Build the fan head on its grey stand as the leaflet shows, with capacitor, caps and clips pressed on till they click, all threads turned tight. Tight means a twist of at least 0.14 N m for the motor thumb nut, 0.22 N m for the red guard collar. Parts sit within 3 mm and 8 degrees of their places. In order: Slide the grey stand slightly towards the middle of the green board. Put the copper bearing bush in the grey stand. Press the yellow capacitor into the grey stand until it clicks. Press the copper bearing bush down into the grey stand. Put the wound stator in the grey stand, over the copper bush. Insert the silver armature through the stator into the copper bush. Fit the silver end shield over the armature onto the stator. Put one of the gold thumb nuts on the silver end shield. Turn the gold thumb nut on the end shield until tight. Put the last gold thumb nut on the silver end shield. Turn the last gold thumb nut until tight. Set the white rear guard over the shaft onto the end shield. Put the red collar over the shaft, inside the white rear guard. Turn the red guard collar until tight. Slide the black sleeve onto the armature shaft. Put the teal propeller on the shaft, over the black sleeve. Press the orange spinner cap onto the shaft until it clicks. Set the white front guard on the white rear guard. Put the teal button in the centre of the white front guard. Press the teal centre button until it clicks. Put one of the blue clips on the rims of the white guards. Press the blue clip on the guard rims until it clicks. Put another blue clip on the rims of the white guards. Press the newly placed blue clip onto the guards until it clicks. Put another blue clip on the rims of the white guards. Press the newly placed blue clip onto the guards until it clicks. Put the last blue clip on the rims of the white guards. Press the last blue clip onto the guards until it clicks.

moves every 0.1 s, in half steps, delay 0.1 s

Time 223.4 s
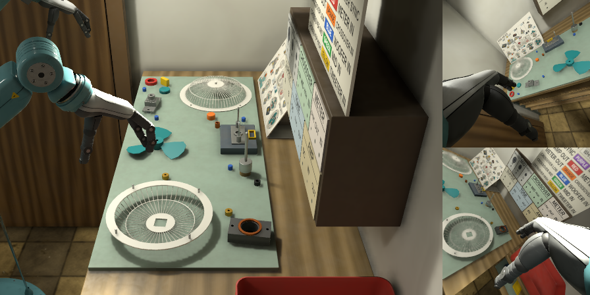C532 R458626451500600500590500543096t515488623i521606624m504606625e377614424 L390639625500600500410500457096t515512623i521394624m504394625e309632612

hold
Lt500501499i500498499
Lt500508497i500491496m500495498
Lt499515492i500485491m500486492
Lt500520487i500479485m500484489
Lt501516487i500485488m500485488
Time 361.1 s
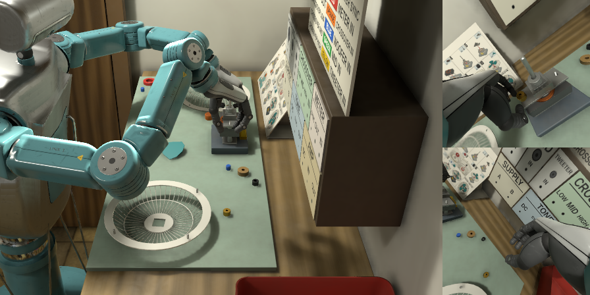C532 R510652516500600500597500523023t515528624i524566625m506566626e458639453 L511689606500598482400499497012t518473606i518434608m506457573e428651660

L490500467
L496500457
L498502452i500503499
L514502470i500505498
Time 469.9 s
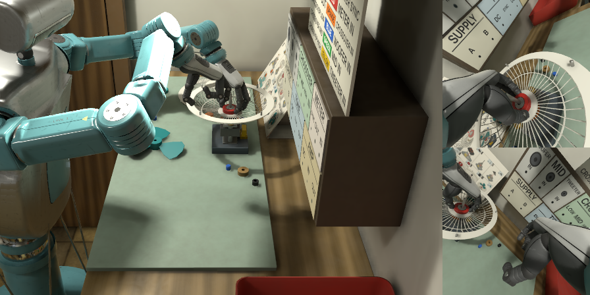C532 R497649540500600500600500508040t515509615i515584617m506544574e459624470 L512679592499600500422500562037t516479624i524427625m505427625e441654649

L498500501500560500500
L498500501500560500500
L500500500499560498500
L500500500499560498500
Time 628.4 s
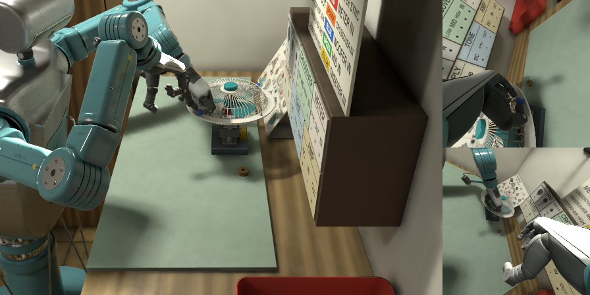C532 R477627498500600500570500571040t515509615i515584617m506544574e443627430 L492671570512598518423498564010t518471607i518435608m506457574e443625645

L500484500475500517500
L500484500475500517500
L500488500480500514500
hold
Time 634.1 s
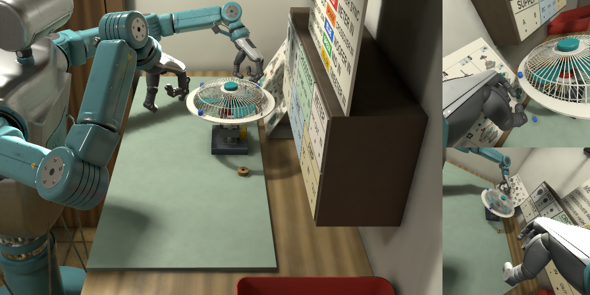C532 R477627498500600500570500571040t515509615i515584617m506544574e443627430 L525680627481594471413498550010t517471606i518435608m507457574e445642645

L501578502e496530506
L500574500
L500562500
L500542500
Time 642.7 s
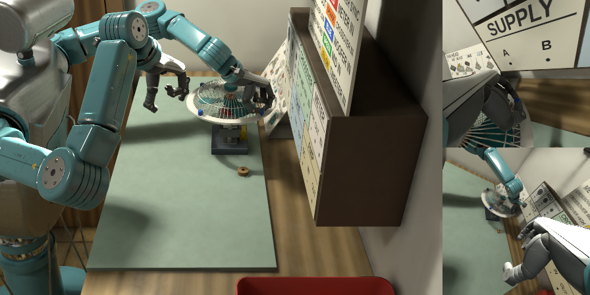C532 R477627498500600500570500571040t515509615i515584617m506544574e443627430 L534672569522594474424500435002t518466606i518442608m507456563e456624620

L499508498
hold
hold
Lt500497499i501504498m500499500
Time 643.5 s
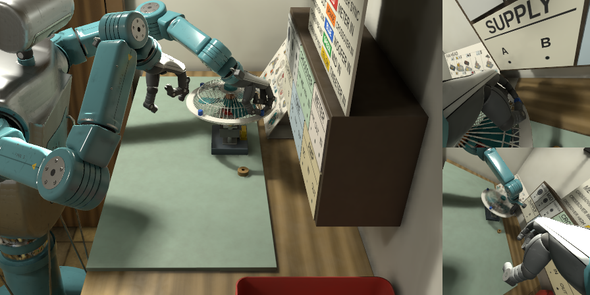C532 R477627498500600500570500571040t515509615i515584617m506544574e443627430 L534673569522594474424500435003t518466606i518442608m507455563e456624620

Lt500502500i500498500
Lt500503501i500498500
Lt500504501i500497500
Lt500504500i500496500
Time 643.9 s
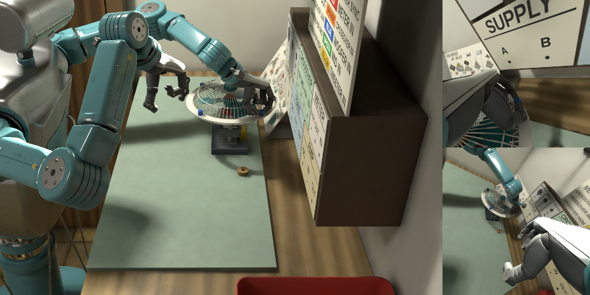C532 R477627498500600500570500571040t515509615i515584617m506544574e443627430 L534673569522594474424500435007t518470607i518439609m507456562e456624620

Lt500501499m500499500
hold
hold
L500496500505500504500
L502490499514500511500
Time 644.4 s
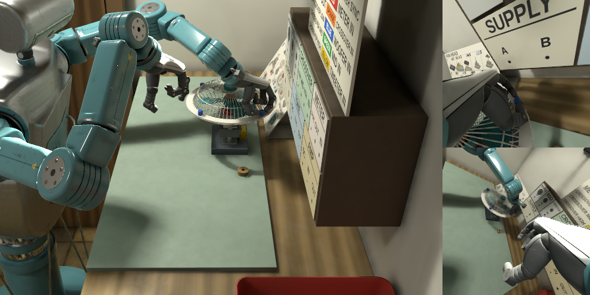C532 R477627498500600500570500571040t515509615i515584617m506544574e443627430 L534673569522594475424500435010t518471606i518436609m507455562e456624620

L503484496520500517500i500499499m500501502
L501482497523500520500i499499499m500502506
L501482497524500521500m500502507
L502484499524500521500m500501507
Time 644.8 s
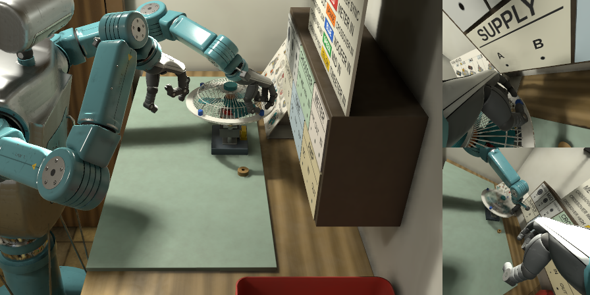C532 R477627498500600500570500571040t515509615i515584617m506544574e443627430 L534670569510599489424500435010t518471606i518435608m507457567e458622608

L501488497519500515500m499499506
hold
Li500501500
L501500502500500500500i500501500m500500501
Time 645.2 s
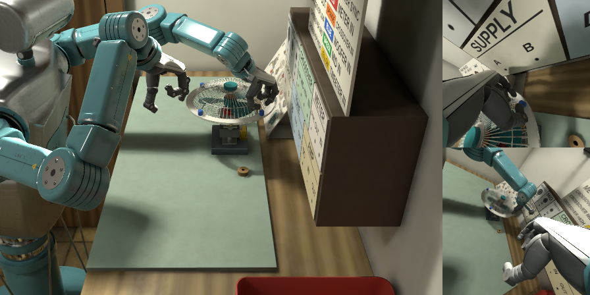C532 R477627498500600500570500571040t515509615i515584617m506544574e443627430 L534668569501600500424500435010t518471606i517435608m506456573e458621601

Lt500495500i501505500
hold
Li501505500
Li500505500
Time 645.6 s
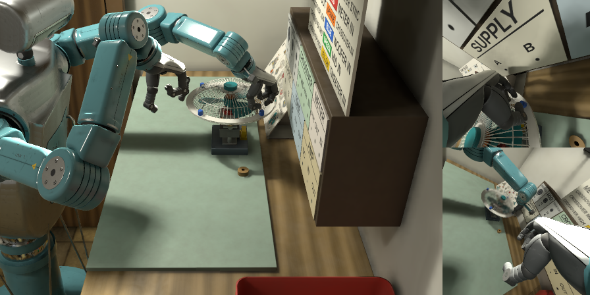C532 R477627498500600500570500571040t515509615i515584617m506544574e443627430 L534668569501600500424500435004t518467606i518439608m506457574e458621601

Li500505500
Lt499498500i500505500
Lt500497500i501505500
Lt500497500i501505499
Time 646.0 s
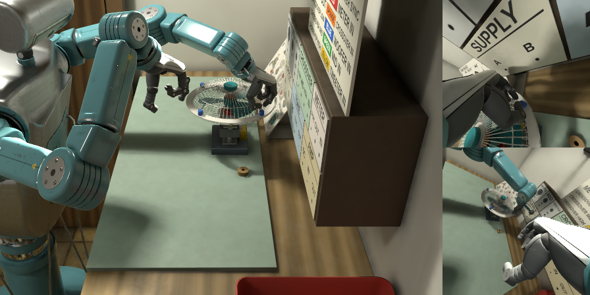C532 R477627498500600500570500571040t515509615i515584617m506544574e443627430 L534668569501600500424500435000t518465606i519445608m506457574e458621601

Lt500497500
Lt500497500i500502500
L500502500t500496500
L500508500t500496500
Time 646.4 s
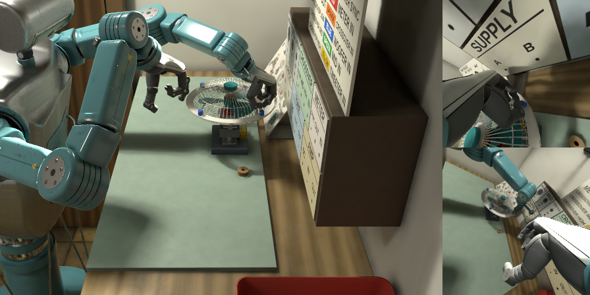C532 R477627498500600500570500571040t515509615i515584617m506544574e443627430 L534668569501600500424500435000t518461607i519448608m506457574e458621601

L500514500t500500499
L500516500t500498498i500503498m500500499
L500516500m500500497
L500514500t500498499m500500497
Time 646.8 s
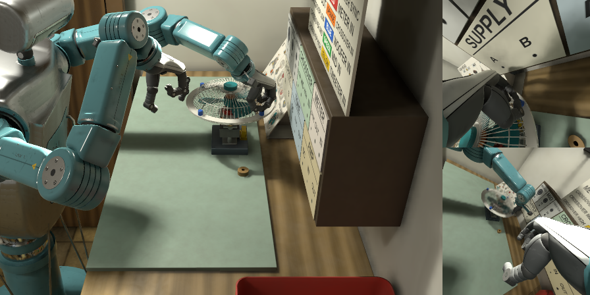C532 R477627498500600500570500571040t515509615i515584617m506544574e443627430 L534671569501600500424500435000t518460606i519449607m506457572e459623602

L500516500m500500497
L500522500t501489494i502510494
L500528500t503480487i504518487m500500497
L499532498t504475483i505522483m500500497
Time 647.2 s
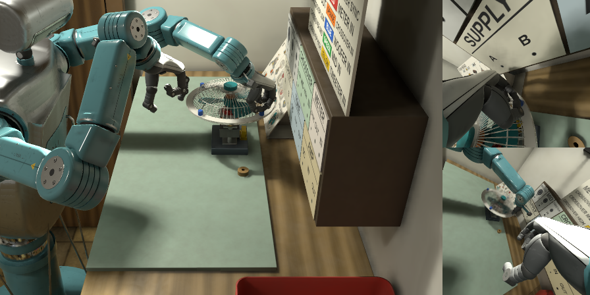C532 R477627498500600500570499571040t515509615i515584617m506544574e443627430 L534672569502600500424501435000t517460605i520450606m506457569e459623602

L499536498t505476483m500500497
Lm500500497
Lm500500497
hold
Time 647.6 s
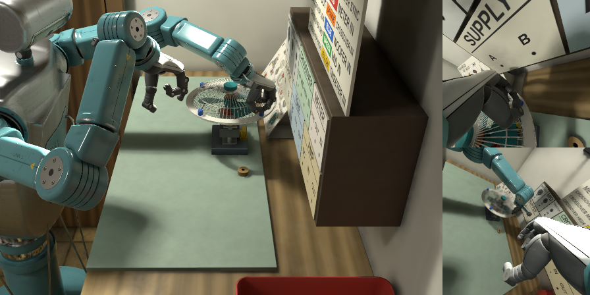C532 R477627498500600500570499571040t515509615i515584617m506544574e443628430 L534672569503600499424502435000t517459605i520449606m506456565e459624602

Lm500499498
L500528500
L500520500m500499499
L500512500e501494493
L500504500e499490494
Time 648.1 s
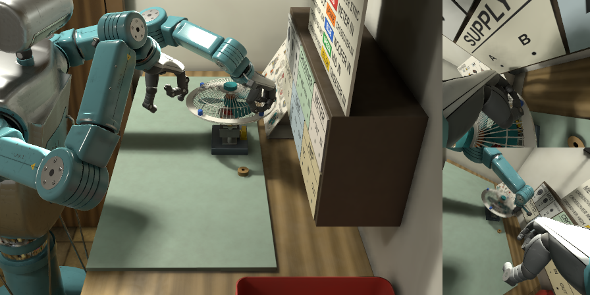C532 R477627498500600500570500571040t515509615i515584617m506544574e443628430 L534672569501600500424501435000t517459605i520450606m506455563e459623602

Rt500497506i500505508 L499496498e500496496
Rt496490509i500511509 L499488498t505475481i505521481
Rt500485507i501511506 L500474500t505478488i504519488m500500501
Rt501486502i501514499 L500456500501500502500t503500511i498497512m500502503
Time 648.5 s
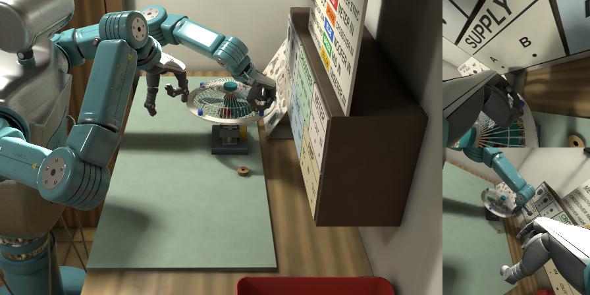C532 R477627498500600500570500571056t513499624i515596625m506544574e443627430 L534669569501600500424500435000t517459607i519450608m506455563e458621601

Rt504489499 L500440500t496535519i496459519m500500506
Rt501493499i500506499 L500428500501500502500t494548514i495446512m500501506
L500426500501500502500t499542505i499458502
Rt499499500 L499434498500500504500t501525497i500481496m500500506
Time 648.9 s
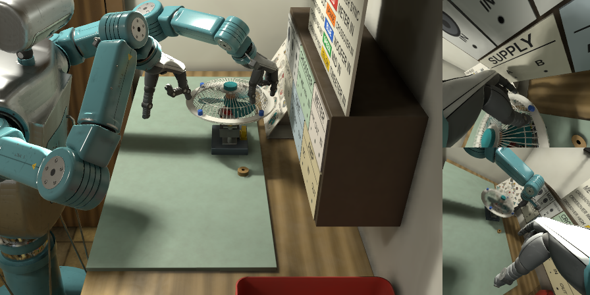C532 R477627498500600500570500571072t516487623i515606624m506544574e443627430 L534655569499600500424500435058t513501625i515400626m506457570e457616597

L500450500i501494498
L500468500
L500484500
hold
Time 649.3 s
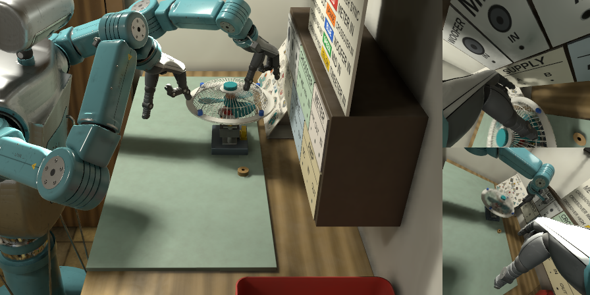C532 R477627498500600500570500571072t515488623i515606624m506544574e443627430 L534647569498600500424498435070t515512623i515398625m506456574e456614593

hold
hold
L501500502
hold
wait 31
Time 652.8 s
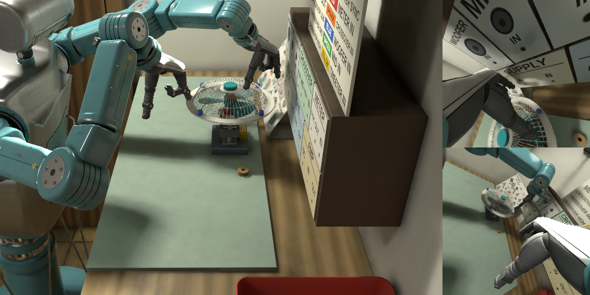C532 R477627498500600500570500571072t515488623i515606624m506544574e443627430 L534647569498600500424498435071t515512623i515396624m506456574e456614593

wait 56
L490500503
L478502509e492482542
L455504521e487476576
L433506532e482476597
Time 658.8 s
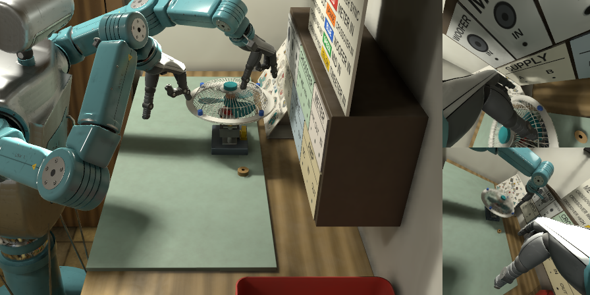C532 R477627498500600501570500571072t515488623i515606624m506544574e443628430 L529647571498600500424499435071t515512623i515396624m506456574e455611602

L415506541499500498500
L405508546499502498500
L403508552500504500500
L406506557500506500500e451492599
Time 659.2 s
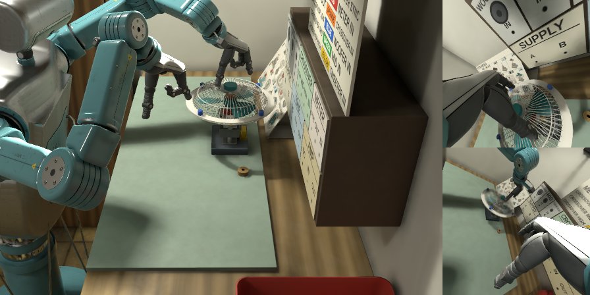C532 R477627498500600501570500571072t515488623i515606624m506544574e443627430 L510649581500600500423500437071t515512623i515396624m506456574e448608625

L409504564500510500500
L412504569501514502500
L417502576501516502500
L422502580501518502500
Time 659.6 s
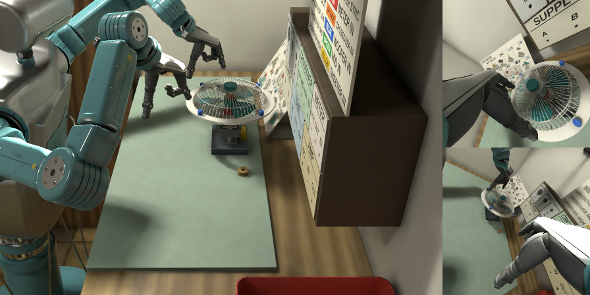C532 R477627498500600501570500571072t515488623i515606624m506544574e443627430 L491650596501600500417501444071t515512623i515396624m506456574e435609646

L426500585499522503500
L429500585499524503500
L432500586501524502500
L434498585501522502500
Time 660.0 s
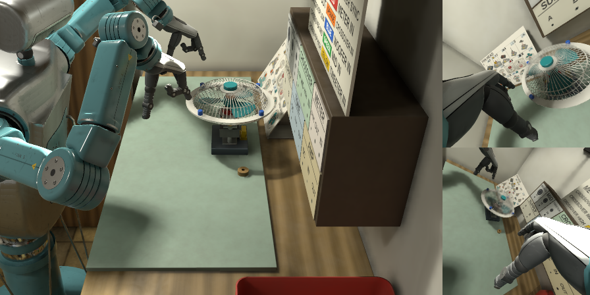C532 R477627498500600501570500571072t515488623i515606624m506544574e443627430 L476650614501600500409501459071t515512623i515396624m506456574e415620664

L439498578501520502500
L448500565500518500500
L465502545500514500500
L479500529501508502500
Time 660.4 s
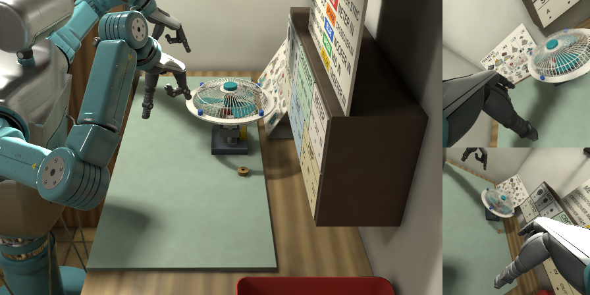C532 R477627498500600501570500571072t515488623i515606624m506544574e443627430 L465650628501600500404501472071t515512623i515396624m506456574e398632672

L491500513
L497500504
hold
hold
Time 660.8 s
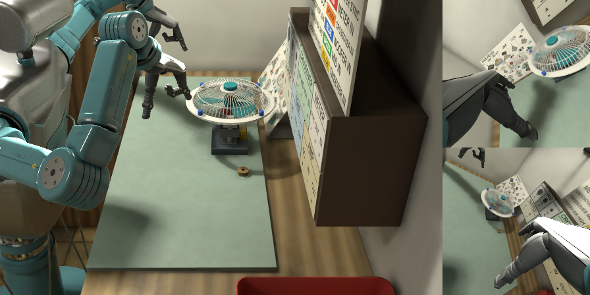C532 R477627498500600500570500571072t515488623i515606624m506544574e443627430 L464650629500600500404500473071t515512623i515396624m506456574e396633673

hold
hold
hold
hold
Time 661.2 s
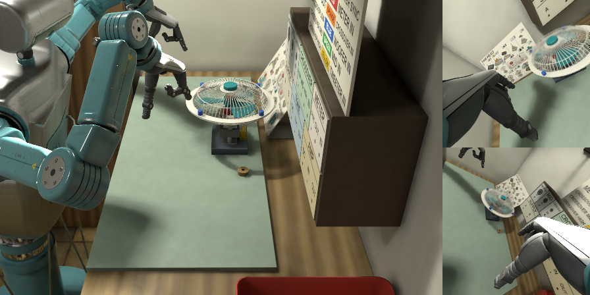C532 R477627498500600500570500571072t515488623i515606624m506544574e443627430 L464650629500600500404500473071t515512623i515396624m506456574e396633673

hold
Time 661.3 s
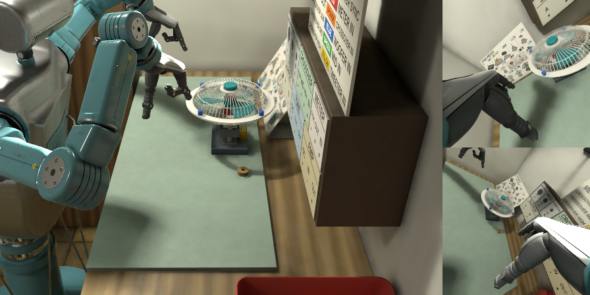C532 R477627498500600500570500571072t515488623i515606624m506544574e443627430 L464650629500600500404500473071t515512623i515396624m506456574e396633673

hold
hold
hold
hold
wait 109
done
